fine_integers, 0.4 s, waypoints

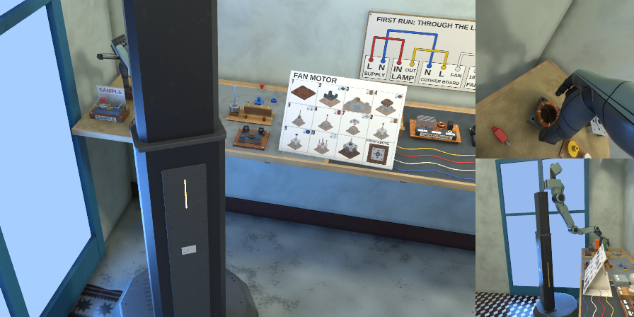R 721 56 68, 0 0 -100, 94 -33 0, 61, tips 19 1 149, 19 110 150, 8 53 90, -13 48 79. Base. Camera -1432 219 1183, 78 -24 -58, -28 -96 1
72068,5625,6836,25620,18146,36,6139,1912,120,14868,1923,11047,15022,832,5292,8975,-1338,4837,7926,0,0,0

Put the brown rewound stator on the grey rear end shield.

71831,5345,3028,25623,18142,41,6115,1901,211,14864,1927,11061,15021,831,5290,8980,-1339,4830,7925,1,0,3
